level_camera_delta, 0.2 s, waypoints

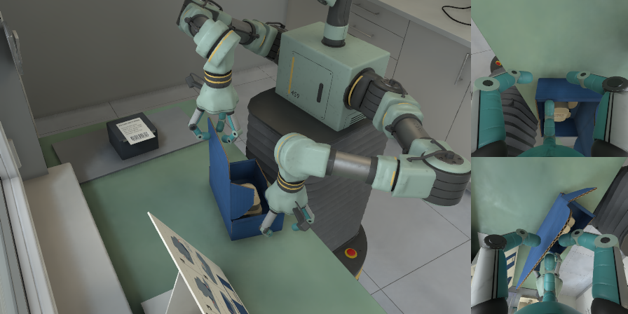R -20 617 833, 0 100 0, 95 0 31, 32, tips 0 -24 132, 21 12 133, -21 12 132. L 134 772 701, -4 99 11, -67 5 -74, 59, tips 0 38 140, 32 -19 139, -32 -19 137. Base. Camera 839, 2 63 78, 100 -4 0

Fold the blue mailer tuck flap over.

R498500500500500500493t500503500i496498500m504498500 L501506499499500499501t500500499i500500500m499499504 B500500500
